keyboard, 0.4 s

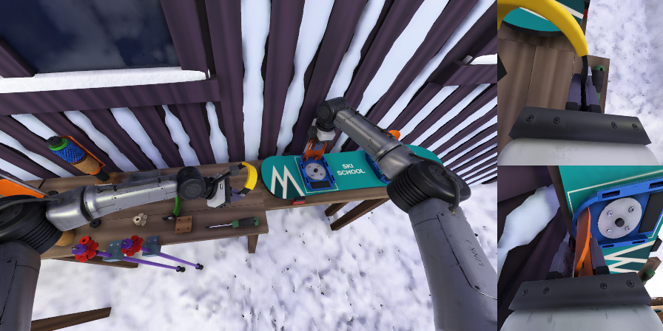R 283 530 481, -1 100 0, 11 0 -99, 30. L -42 538 246, 70 71 8, 11 0 -99, 4. Base. Head -6 55. Camera 662, 0 82 57, 100 0 0

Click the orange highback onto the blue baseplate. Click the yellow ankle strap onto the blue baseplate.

R> z22 L> x4
